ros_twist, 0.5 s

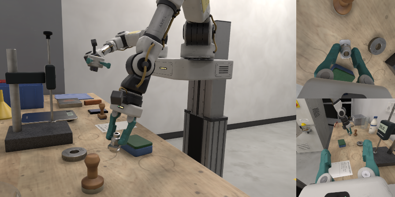R 389 -70 254, 7 99 -7, 97 -5 22, 72. L 459 388 83, 34 6 -94, 52 -85 13, 23. Camera 640 931 289, -43 -88 -18, -90 44 2

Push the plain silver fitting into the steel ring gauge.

right_twist: {linear: {x: 0.000, y: -0.001, z: 0.000}, angular: {x: 0.00, y: 0.00, z: 0.00}}
right_gripper: {position: 0.072}
left_twist: {linear: {x: 0.129, y: -0.150, z: -0.006}, angular: {x: -0.10, y: -0.07, z: -0.24}}
left_gripper: {position: 0.000}
